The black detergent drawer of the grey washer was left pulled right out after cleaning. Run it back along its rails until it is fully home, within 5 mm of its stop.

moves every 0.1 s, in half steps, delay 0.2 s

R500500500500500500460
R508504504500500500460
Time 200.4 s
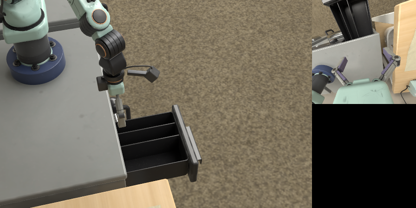C549 R470697416500600500524500403092e435611461

R522512510500500500460
R542522522500500500460
R561532532500500500460
R581544544500500500460
R600554552500500500460
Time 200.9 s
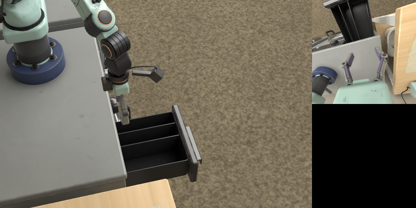C549 R474699418500600500524500403053e436612461

R612562560500500500460
R618568560500500500460
R619572562
R618578560499500498460
R615582560500500497470
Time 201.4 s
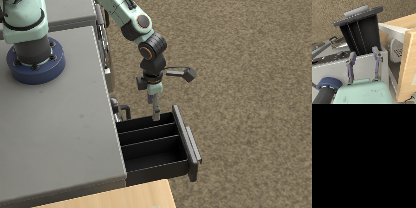C549 R493710428499600500524500403038e447620461

R610588557
R602598553
R591606549500500500500
R574612542
R554610533
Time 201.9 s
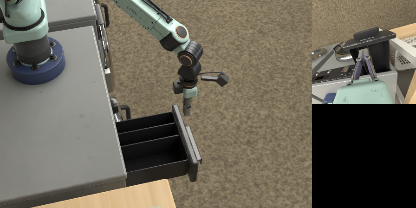C549 R516728439500600500524500403000e463643464

R531602521
R512588511
R499570506
R496550501
R494532499
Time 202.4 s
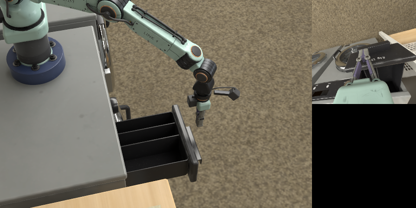C549 R522747444499600500524500403000e468663466

hold
hold
hold
hold
R497500500
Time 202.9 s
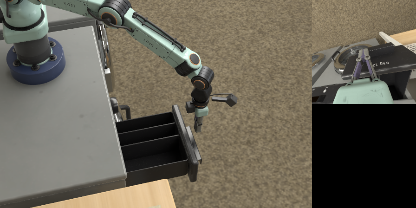C549 R522751444500600500524500403000e468666466

R489498496498500501500
R475496492498500504500
R464492488498500507500
R454492486499500508500
R450492484498500510500
R447494484498500510500
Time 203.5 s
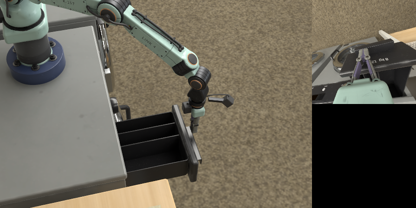C549 R518750443498600499524500403000e468663465

R442498483496500511500
R435498484497500513500
R425500482497500515500
R417500481497500515500
R410500479496500517500
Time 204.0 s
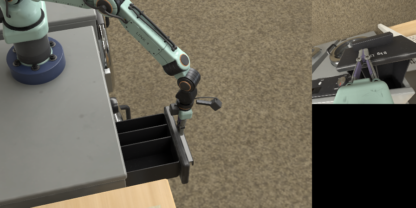C549 R506750439490599497524500403000e466654464

R407500479497500518500
R407498479495500519500
R410498479497500518500
R415498480496500517500e489478491
R421500480497500515500
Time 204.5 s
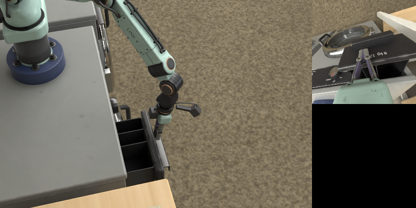C549 R491750436480598495524500403000e465649463

R431500482496500514500
R439500486497500513500
R451500488498500510500
R460500492498500507500
R468500493498500507500
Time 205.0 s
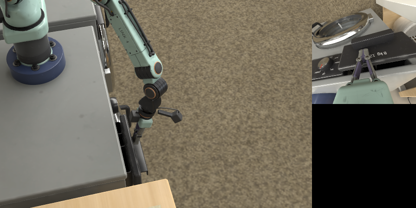C549 R477750432471595493524500403000e463646462

R474500493
R481500495
R486500496500500503500
R490500498
hold
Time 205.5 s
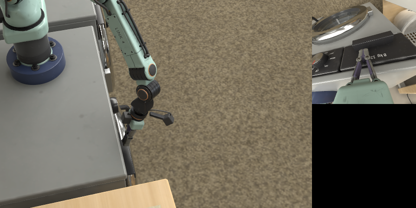C549 R471750431468594492524500403000e463645462

hold
hold
hold
R513494503500500500540
R525486505500500500540
R542474509500500500540
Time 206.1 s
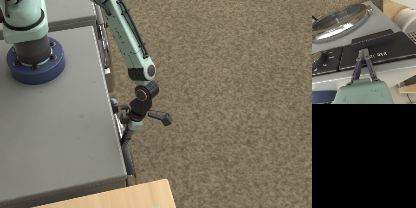C549 R470750431467594492524500403000e463645462

R556462514500500500540
R565444516500500500540
R571430516500500500540
R568424516500500500531
R560428515
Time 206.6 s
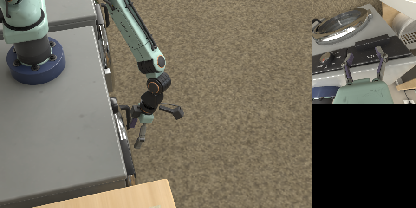C549 R481742433467594492524500403079e464643465

R546438511
R533450509
R519468505
hold
R504492502
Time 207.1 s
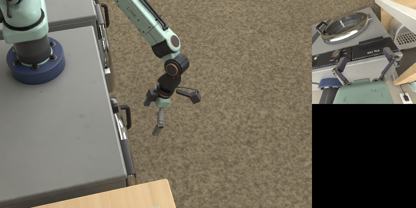C549 R489730435467594492524500403092e464639469

hold
hold
hold
hold
hold
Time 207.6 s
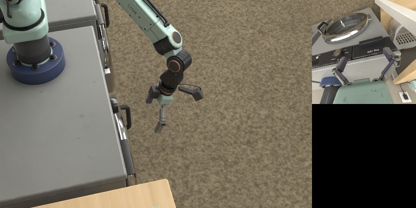C549 R490729435467594492524500403092e464639469

hold
hold
hold
hold
hold
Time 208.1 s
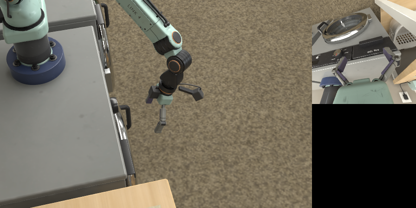C549 R490729435467594492524500403092e464639469

done
